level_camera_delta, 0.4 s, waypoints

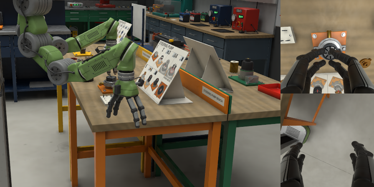R -41 483 1334, 1 100 0, 74 -1 -67, 126, tips 18 -74 147, 18 74 147, -18 74 147, -18 -74 147. L -147 482 2081, 1 100 1, -21 0 98, 10, tips 18 12 147, 18 -13 147, -18 -11 146, -18 11 147. Base. Camera 589, 1 28 96, 100 -2 0

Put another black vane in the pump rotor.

R500500499 L514491418500552501499t500500500i500501500m500499500r500500500 B500500500
